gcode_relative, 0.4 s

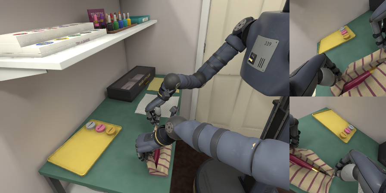R 531 38 530, -15 18 -97, 97 -15 -18, 0, tips 13 41 125, 19 54 126, 4 52 126, -13 47 121, -28 49 109. L 564 199 519, 0 -16 -99, -98 21 -4, 0, tips 11 -39 125, 18 -48 125, 4 -51 127, -12 -47 122, -28 -49 109. Base. Camera 524 623 1021, 8 -86 -50, -100 -6 -6

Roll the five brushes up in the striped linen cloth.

T1 G91 G1 X18.9 Y-6.7 Z-5.9 A0.0 B3.6 C0.5 S0.0
T2 G91 G1 X11.9 Y-2.1 Z-5.9 A-0.1 B-2.8 C0.9 S0.0
